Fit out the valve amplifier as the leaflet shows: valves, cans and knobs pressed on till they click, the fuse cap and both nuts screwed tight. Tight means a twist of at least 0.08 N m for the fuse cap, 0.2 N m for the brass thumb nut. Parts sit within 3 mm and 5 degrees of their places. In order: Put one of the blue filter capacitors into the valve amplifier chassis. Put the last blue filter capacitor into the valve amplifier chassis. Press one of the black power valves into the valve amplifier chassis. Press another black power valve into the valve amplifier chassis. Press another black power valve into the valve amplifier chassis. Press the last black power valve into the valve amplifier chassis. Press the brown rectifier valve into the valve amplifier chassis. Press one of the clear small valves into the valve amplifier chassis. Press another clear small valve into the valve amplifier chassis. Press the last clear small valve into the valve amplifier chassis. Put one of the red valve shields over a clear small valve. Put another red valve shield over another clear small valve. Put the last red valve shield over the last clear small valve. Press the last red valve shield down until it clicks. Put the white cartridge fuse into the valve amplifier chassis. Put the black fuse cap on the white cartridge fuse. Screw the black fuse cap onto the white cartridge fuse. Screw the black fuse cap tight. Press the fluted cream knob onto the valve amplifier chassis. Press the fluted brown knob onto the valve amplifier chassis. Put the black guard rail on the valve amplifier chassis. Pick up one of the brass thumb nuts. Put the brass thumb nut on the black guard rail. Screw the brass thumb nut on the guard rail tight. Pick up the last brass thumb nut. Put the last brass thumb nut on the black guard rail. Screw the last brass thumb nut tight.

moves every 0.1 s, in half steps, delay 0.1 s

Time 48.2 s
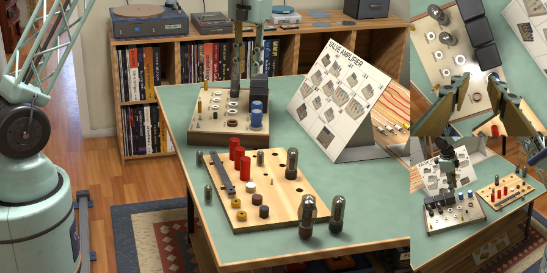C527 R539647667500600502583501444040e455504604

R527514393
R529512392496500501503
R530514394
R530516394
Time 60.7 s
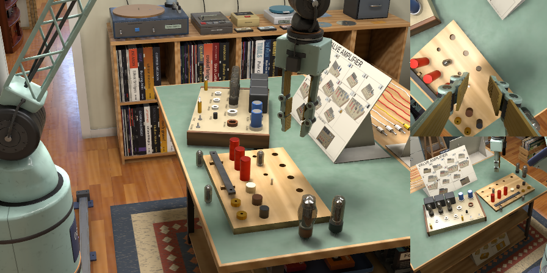C527 R563654576499600502581502442043e468502563

R535512397
R536512395496502498500
R536512395
R536516395
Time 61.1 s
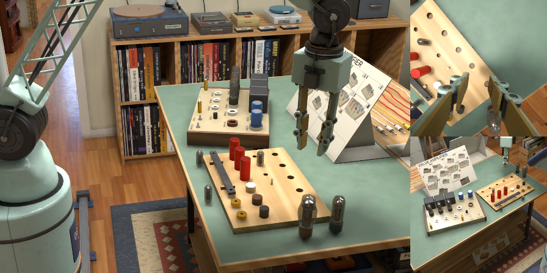C527 R571656553499600502581502441043e474506552

R537516396
R532518404
R529518416
R523516437
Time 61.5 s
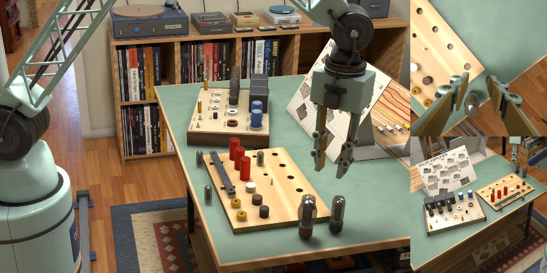C527 R578660531499600502581502441043e480511542

R515516461
R507512481
hold
hold
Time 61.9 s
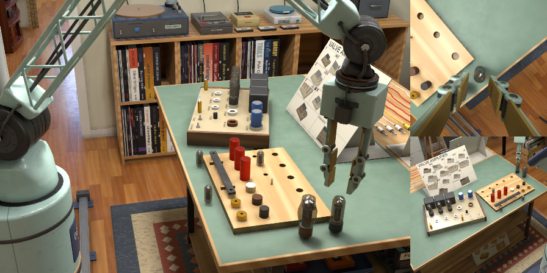C527 R581663522499600501581501441043e484514537

hold
hold
R500508500
R500518500
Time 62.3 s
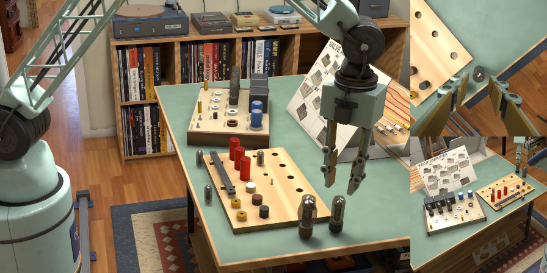C527 R581663522500600500581500441043e483514537

R500538500
R500550500
R500554500
R500548500
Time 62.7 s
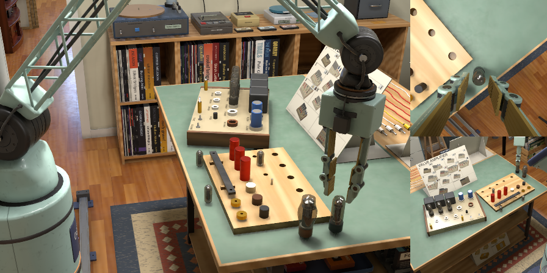C527 R581672522499600500581501441043e488518536

R500540500
R500530500
R500518500
R500514500
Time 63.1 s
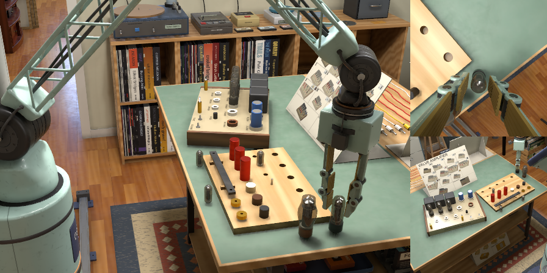C527 R581679522499600500581501441043e491521536

hold
hold
hold
R500500500500500500460
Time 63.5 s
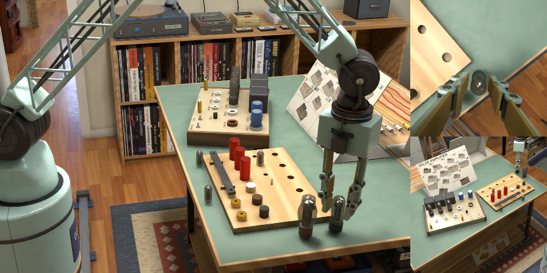C527 R581681522500600500581500441043e491521536

R500502500500500500460
R500502500500500500460
R500502500500500500463
hold
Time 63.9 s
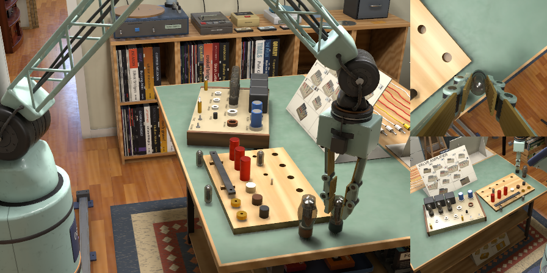C527 R581681522499600500581500441029e491521536

hold
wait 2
R498490501
R499476506
R493458522
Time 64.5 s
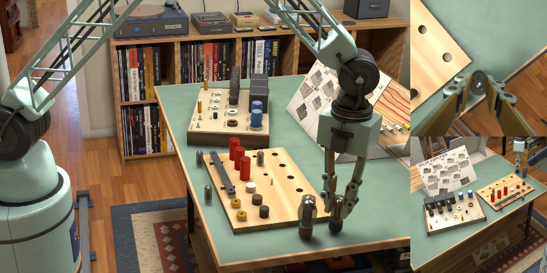C527 R581679522500600500581500441029e490520536

R486448540
R474444565
R467452584
R463462596
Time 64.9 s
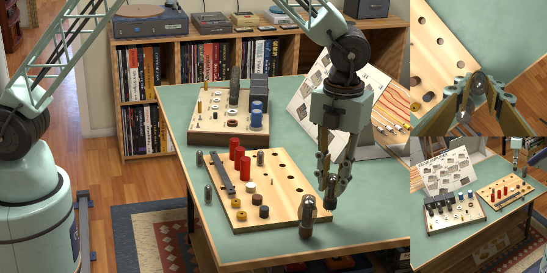C527 R577669532501600499581499441029e484514541

R464468598501500502500
R464474601
R462478602
R462482602
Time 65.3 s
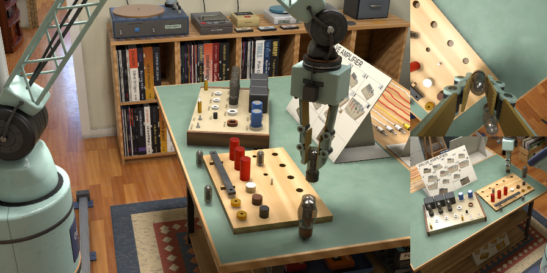C527 R568662557501600498581498441029e473506555

R461480600504502502500
R462482602
R460482603
R460484603
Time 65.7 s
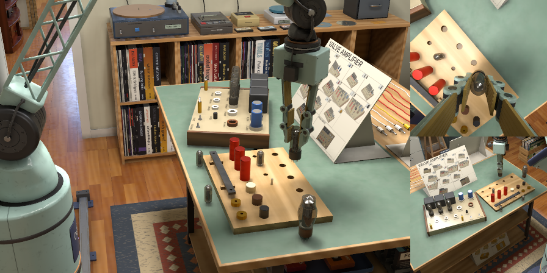C527 R560658578501600498580498440029e466502566

R462482602
R462482602
R462484602
R461484605
